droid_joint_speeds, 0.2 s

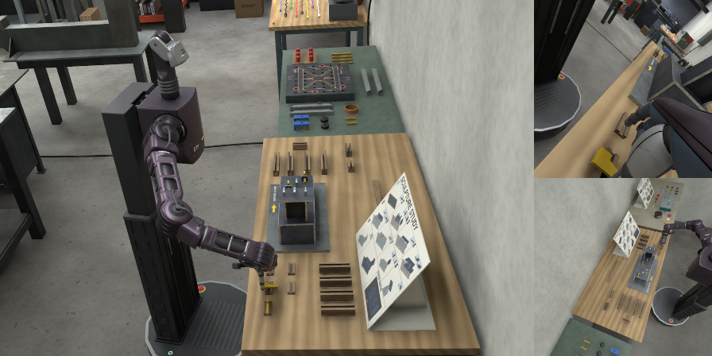R joints 56 64 -81 73 121 -71 -106, 414 -320 54, 0 0 -100, -20 98 0, 55, tips 14 -6 104, 13 86 104, 5 36 62, -8 34 55, -18 33 50. Torso joints 771. Base. Camera 805 -1489 1246, -24 80 -56, 97 24 -7

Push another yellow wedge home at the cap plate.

[0.00, 0.00, 0.00, 0.00, 0.00, 0.00, 0.00, 0.25, -0.005, -0.004, -0.002, 0.000, 0.000, 0.000, 0.000, 0.000, 0.000, 0.000, 0.000, 0.000, 0.000, 0.000, 0.000, 0.000, 0.000, 0.000, 0.00]
